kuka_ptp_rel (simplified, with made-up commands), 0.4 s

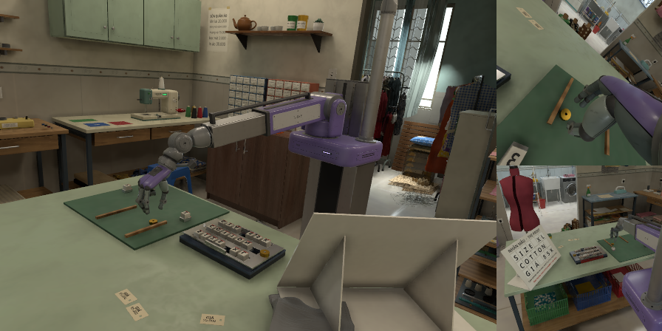R joints 8 80 212 10 -44 -17, 835 -72 62, 0 0 -100, 100 6 0, 37, tips 15 21 122, 23 74 123, 6 72 123, -9 31 79, -18 32 70. Torso joints 668. Base. Camera 1354 862 518, -68 -68 -27, -72 69 8

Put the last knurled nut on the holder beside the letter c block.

PTP_REL {A1 -0.21, A2 -0.38, A3 0.2, A4 -0.75, A5 0.50, A6 1.25}
GRIP(35.8)
SET_thumb({thumb_x -0.8, thumb_y -1.9, thumb_z 0.8})
SET_index({index_x -0.1, index_y 2.0, index_z 0.0})
SET_middle({middle_x 0.0, middle_y 3.1, middle_z 0.4})
SET_little({little_x 0.0, little_y 0.0, little_z 1.9})
